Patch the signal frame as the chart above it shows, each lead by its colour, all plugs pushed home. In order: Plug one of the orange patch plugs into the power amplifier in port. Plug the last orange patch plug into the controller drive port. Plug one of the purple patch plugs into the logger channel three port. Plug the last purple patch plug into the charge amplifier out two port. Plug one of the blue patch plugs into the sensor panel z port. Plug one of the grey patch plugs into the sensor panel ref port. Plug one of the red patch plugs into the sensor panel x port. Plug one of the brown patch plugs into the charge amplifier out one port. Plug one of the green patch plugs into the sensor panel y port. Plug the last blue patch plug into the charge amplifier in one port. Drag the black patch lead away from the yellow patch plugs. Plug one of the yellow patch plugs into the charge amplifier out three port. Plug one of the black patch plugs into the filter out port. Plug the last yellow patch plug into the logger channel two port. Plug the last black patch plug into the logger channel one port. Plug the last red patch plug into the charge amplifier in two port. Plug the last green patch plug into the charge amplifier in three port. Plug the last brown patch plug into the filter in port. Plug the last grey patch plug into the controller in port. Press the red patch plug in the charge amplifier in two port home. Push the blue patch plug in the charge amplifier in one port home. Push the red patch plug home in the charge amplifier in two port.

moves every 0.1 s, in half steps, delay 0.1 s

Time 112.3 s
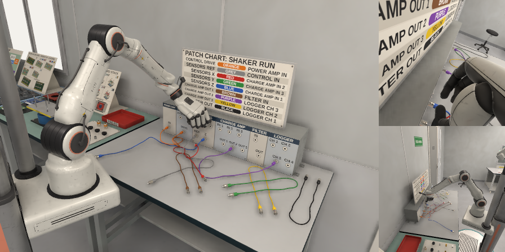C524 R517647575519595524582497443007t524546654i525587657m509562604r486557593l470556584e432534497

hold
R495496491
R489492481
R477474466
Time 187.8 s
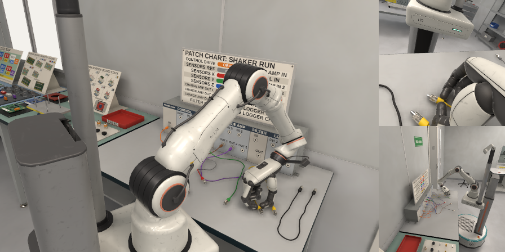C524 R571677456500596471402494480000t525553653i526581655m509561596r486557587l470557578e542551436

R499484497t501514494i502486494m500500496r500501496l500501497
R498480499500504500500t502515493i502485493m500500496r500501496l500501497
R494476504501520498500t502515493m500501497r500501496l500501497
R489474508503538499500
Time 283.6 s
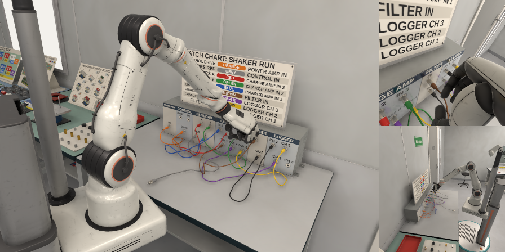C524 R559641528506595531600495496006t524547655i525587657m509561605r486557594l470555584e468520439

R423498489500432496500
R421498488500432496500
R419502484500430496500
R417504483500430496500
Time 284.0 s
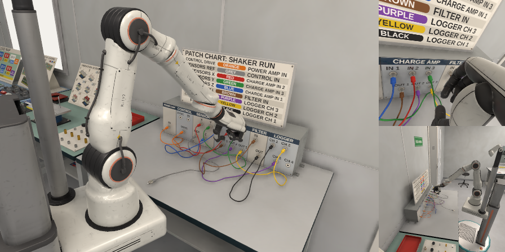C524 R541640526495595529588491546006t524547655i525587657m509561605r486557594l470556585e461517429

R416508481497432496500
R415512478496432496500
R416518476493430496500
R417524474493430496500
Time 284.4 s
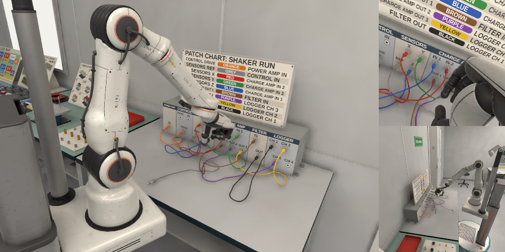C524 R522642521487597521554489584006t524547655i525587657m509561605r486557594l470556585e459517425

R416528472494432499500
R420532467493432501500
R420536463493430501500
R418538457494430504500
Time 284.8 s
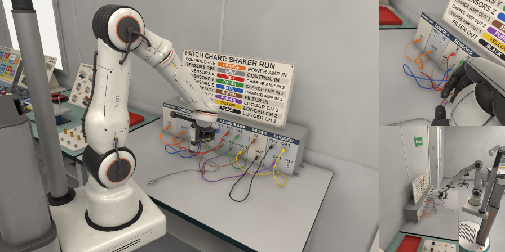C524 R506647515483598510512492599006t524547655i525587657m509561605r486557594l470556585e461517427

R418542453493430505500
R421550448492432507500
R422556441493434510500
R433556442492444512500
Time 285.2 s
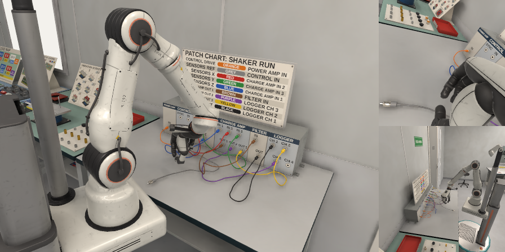C524 R486658502480598494455497589006t524547655i525587657m509561605r486557594l470556585e469520435

R443554447492454512500
R469532469496474509500
R491510491498492504500
R501500498
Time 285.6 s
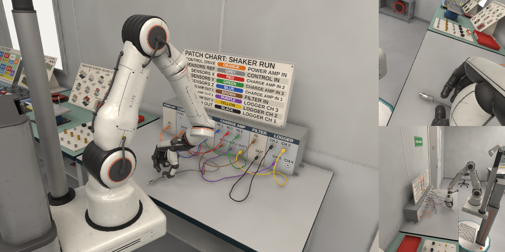C524 R476667493477596484433496574006t524547655i525587657m509561605r486557594l470556585e475523441

hold
R496502498
R472516502499494502500
R449530504501490503500
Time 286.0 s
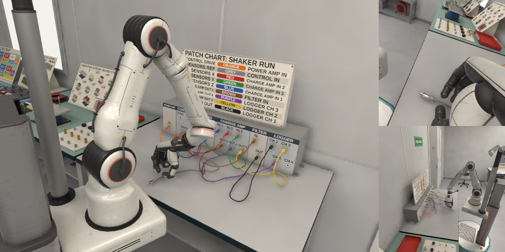C524 R476667493477596484433496574006t524547655i525587657m509561605r486557594l470556585e475523443

R458536504501492503500
R479530501
R494526499
R499518497
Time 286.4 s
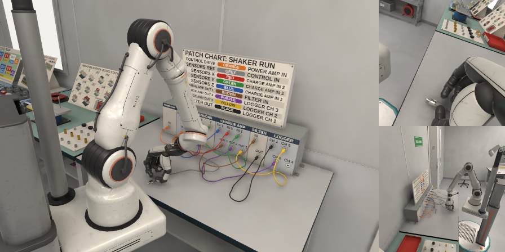C524 R468675494476596482429496570006t524547655i525587657m509561605r486557594l470556585e478526448

R501512498
R501506498
R499504497
hold
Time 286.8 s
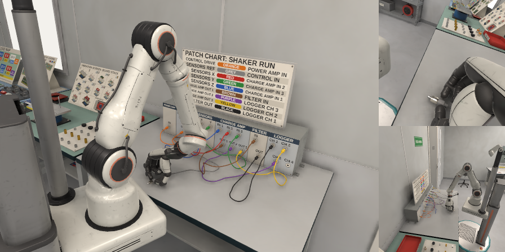C524 R468677494477596483429495571006t525547654i525587657m509561605r486557594l470556585e479527449

Rt499499501
hold
Rt499501501i500498500
R498502499t500502499i501496498m500501500r500500499l501500499
R498500499t500507497i501491496m500500496r500500496l501500496
Rt501513495i502487494m500500495
R499498497t502515494i503487493m500500495r500500496l501501496
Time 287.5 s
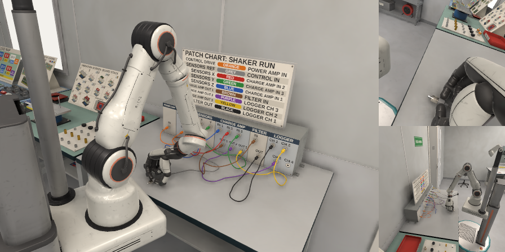C524 R468677494476596483429495570000t525552652i526581654m509561601r486557590l470556582e479527449

Rt501509497i501492497m500500495r500500496l501501496
Rt500505499i500496499m500500496r500500496
R501494498t500503499m500500496r500501496l500501497
R501490498m500500496r500501496l500501497
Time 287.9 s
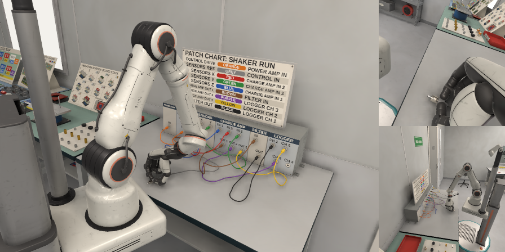C524 R468676494476596483429495570000t525553653i526581655m509562596r486557586l470557577e478527449

R499486497t500506498i501494498m500500496r500501496l500501497
R498478504m500500496r500501496l500501497
R502456528502512501500
R504436555504526502500t501507497i501493497m500502498r499502498l500501498
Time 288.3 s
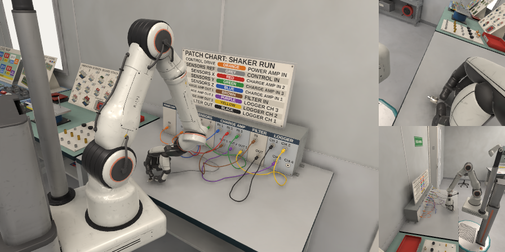C524 R468671496476596484432495573000t525553654i526581656m510562591r486558581l469558574e475524446

R504420578504538504500
R505418589505548509500t501509496i501491496m500502498r499502499
R506426597502560510500t501510495i502490495r500502499
R508436597501566512500t501512494i502489494
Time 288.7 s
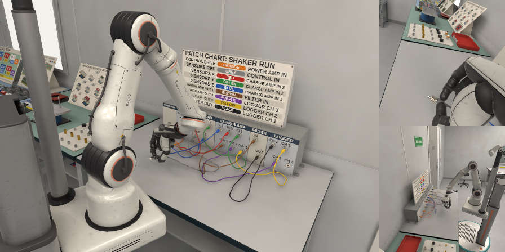C524 R469654516468595495462492592000t525553654i526580656m510564589r486560580l469559573e465520438

R510448597501568512500t502514493i503487493
R515460592499568511500t502515492i503486492
R517470587498570508500t502516492i503485492
R519476583499570506500
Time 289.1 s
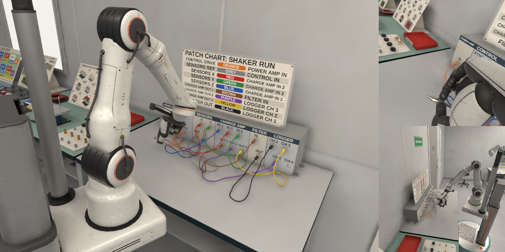C524 R471645538462592510512494599000t525553654i527580656m510564589r486561580l469559573e459518434

R521480575498568504500
R524482570496568503500
R522482560497566501500
R521484553497564501500
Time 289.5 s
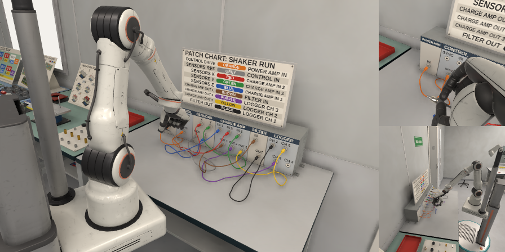C524 R476643555467591525558499581000t525553654i527580656m510564589r486561580l469559573e456518436

R518486545496564503500
R517488537495564502500
R517490529495564502500
R514494525495566502500
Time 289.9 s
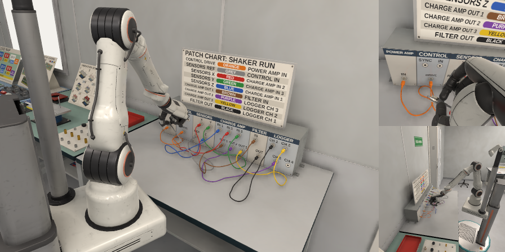C524 R480641564479591535589504545000t525553654i527580656m510564589r486561580l469559573e454519442

R513498520495566502500
R510502516496566500500
R511508514496568498500
R513514515496566498500
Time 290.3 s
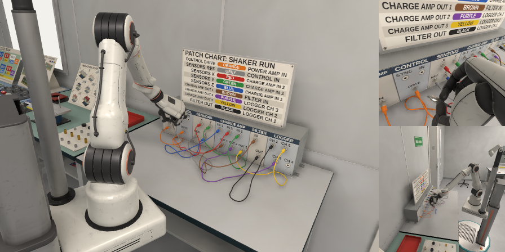C524 R484641569497592539600506495000t525553654i527580656m510564589r486561580l469559573e451524454

R514522516494566495500
R516530517494564490500
R513532515496554489500
R513530511495544491500
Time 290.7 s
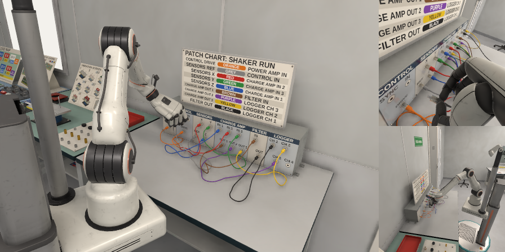C524 R488646572518593533587500451000t525553654i527580656m510564589r486561580l469559573e448536474

R507516504498524495500
R503506499499508497500
hold
Rt502512494i502488493r499501499l500501499
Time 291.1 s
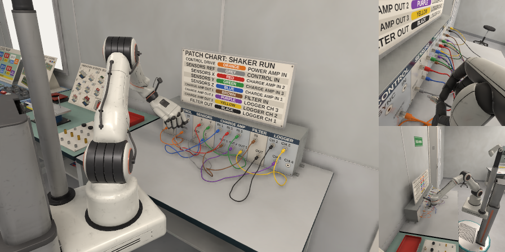C524 R490649573524593529581497441000t525553654i527580656m510564589r486561580l469559573e448541479

Rt501507497i501492496m500500499r499501498
R502498501499498502500t501506497i501493496r499501499
R511496514496500504500
R522496529489500508500m500500501
R529498537489500508500
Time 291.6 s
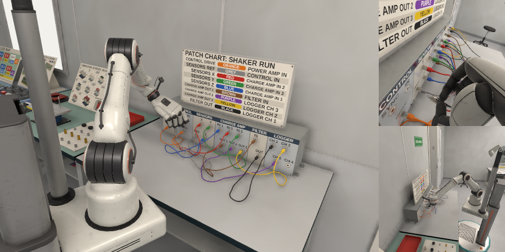C524 R492648576521594525581497442000t525553654i526580656m510564588r485561579l468560572e449544482

R530496539493500505500t501508496i501492495l501499501
R522496531t501510495i501490494
R514496521t502512495i502489494
R510496512t502513494i503487493
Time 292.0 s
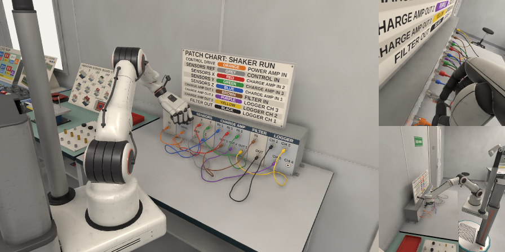C524 R497648583519596521581497442000t525553654i526580656m510564589r485561579l469559572e452550487

R507496508t502509496i502491495
R504496504t501506497i501493496m500500499l500500499
R503498504t501507497i501492496
Rt501509496i501491495m499500500l501500500
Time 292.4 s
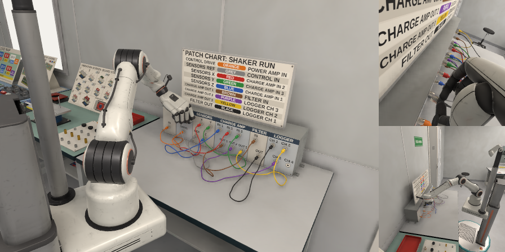C524 R498648585519596522581497442000t525553654i526580656m510564588r485561579l468559572e453552489

Rt502511495i502489494m500500501
Rt502512494i502488493
Rt503514493i503486492
Rt503516492i503485491
R502498501
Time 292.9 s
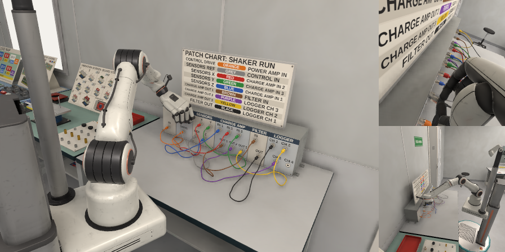C524 R498648585519596522581497442000t525553654i526580656m509564589r485562579l469559572e453552489

R503496504
hold
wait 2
R505496503t503519490i504481489
R508496506t503520489i504480488
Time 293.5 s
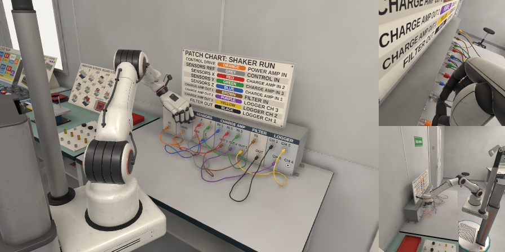C524 R498648585519596522581497442000t525553654i526580656m509564589r485562579l469559572e453553489

R509496509t504521489
R509496509i504479488
R510494512
R509494513
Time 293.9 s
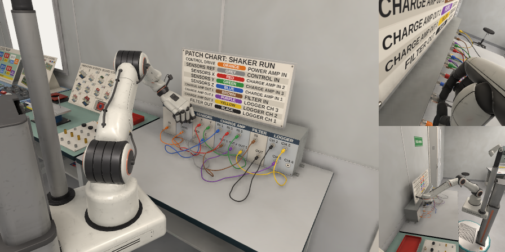C524 R499648586519596522581497441000t523554654i527581657m509564589r485562579l469559572e453554490

R508496511
R508496511
hold
hold
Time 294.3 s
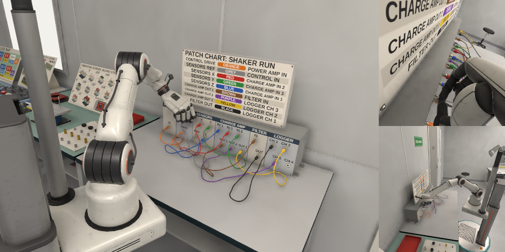C524 R500648587519596522581497441000t522554654i527581657m509564589r485562579l469559572e453555491

hold
R502498501t503511495i501489494
R496498496t501500500i500499500l500500501
R494500495t500499500i500501500l500500501
R496500496499500502500t500498500i501502500l501500500
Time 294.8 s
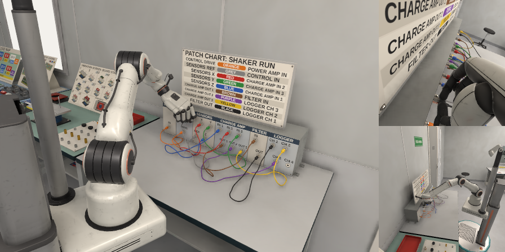C524 R499648587519596522581497442000t522554654i526581657m509564589r485562579l468559572e453554490

Rt499497500i500502500l501500500
Rt500497500i500502500
Rt501495500i499505499m500498506r501497504l501497503
Rt502496500i498505499m500499508r500498504l501499503
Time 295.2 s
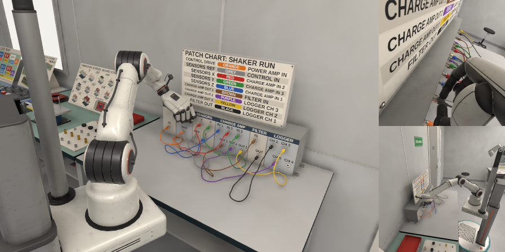C524 R499648587519596522581497442002t522551654i527584657m509564589r485562579l468559572e453554490

Ri498503499m499499508r500497509l501497508
Ri499500500m499500509l501499505
R500496496m499499508r500499504l502497505
R498496495t501499500m500500503r500500503l501499504
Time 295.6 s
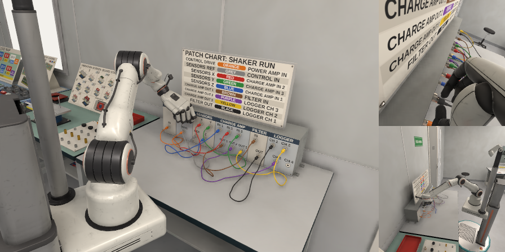C524 R499648586519596522581497442007t524547654i525588656m509562600r485558588l469556579e453554490

R494492490m500500503r500500503
R490488484r500500503
R486474475m500500503r500500503l500501502
R479460470t500496501i500502500
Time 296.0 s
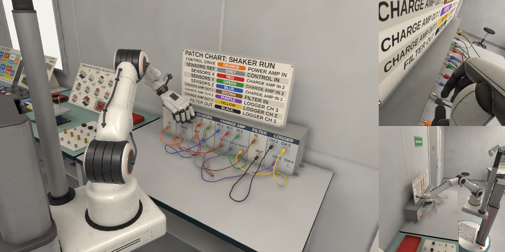C524 R498647585519596522581498442007t524546654i525588657m509561604r486558591l470555583e453552489

R472448462501504498500t500491501i499508500r500499502
R464444451504508496500t499485503i498513500
R453440437504510496500t495485507i497515508
R443434425504508497500
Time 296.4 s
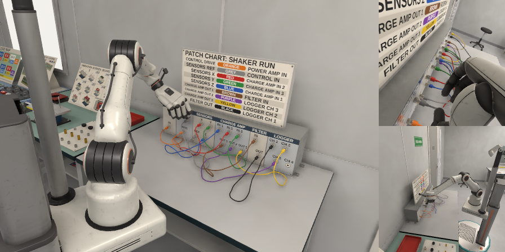C524 R491635575521595524579498439024t524535656i524598657m509562605r486557594l469556584e449539477

R442432418t496496504
R442436413t499499502
R443444412496498500500
R445450413492496503500t500500501
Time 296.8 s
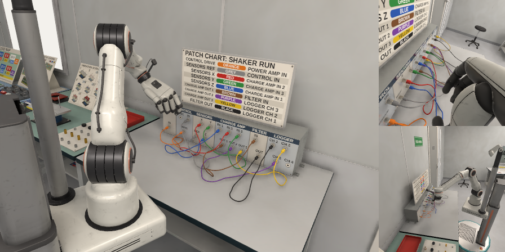C524 R478621558523594526578498438034t519528662i522606665m509562605r486557594l469556584e445526459

R450458420491494505500t502499501
R461468434493494505500
R479484461494496504500
R495494487
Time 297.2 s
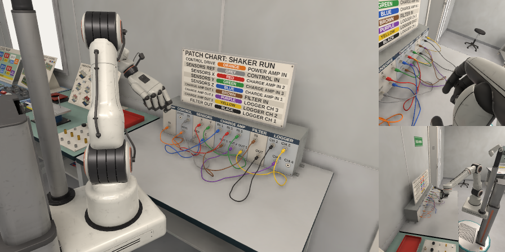C524 R469614543520595524581498441035t521527664i522606665m509562605r486557594l469556584e444521447

hold
hold
hold
hold
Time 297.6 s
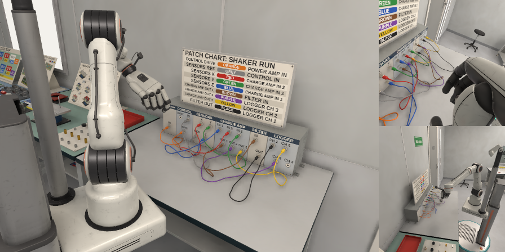C524 R468613542519596522581497442035t521527664i522606665m509562605r486557594l469556584e444521446

R530510506503504499500t502506491i502495492
R564522514504506500500t502511491i502489492
R592532517504506500500t502511493i502489494
R603534517506504501500t501508498i501491499
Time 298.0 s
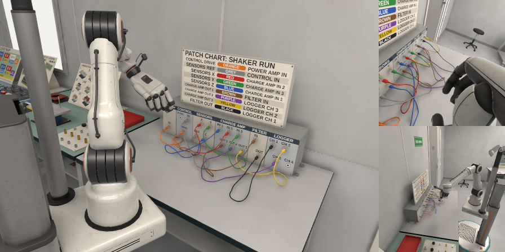C524 R477617544520595523580498439023t523535656i524598657m509562605r486557594l469556584e447522449

R608538516506504501500
R610542512505502503500i501494500
R612544509505500503500t501503500i501495500
R610546503504498504500
